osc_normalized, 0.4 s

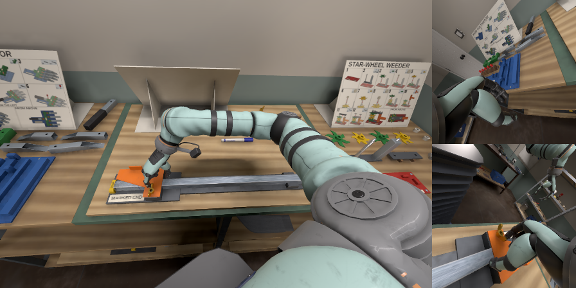R 419 -66 72, 0 0 -100, -10 99 0, 27, tips 13 14 105, 12 70 105, 5 37 62. L 421 328 145, 0 0 -100, -98 -18 0, 32, tips 13 -17 105, 18 -61 106, 3 -62 106. Base. Head -33 44. Camera 115 -43 549, 53 -40 -75, -55 -84 6

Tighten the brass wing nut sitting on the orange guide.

[-0.145, 0.003, 0.000, 0.000, 0.005, 0.337, 0.43, 0.000, 0.000, 0.000, 0.003, -0.021, 0.001, 0.000, 0.000, 0.000, -0.001, -0.006, 0.003, 0.000, 0.000, 0.000, 0.21, 0.000, 0.000, 0.000, 0.000, 0.000, 0.000, 0.000, 0.000, 0.000, 0.000, 0.000, 0.000, 0.000, 0.000]
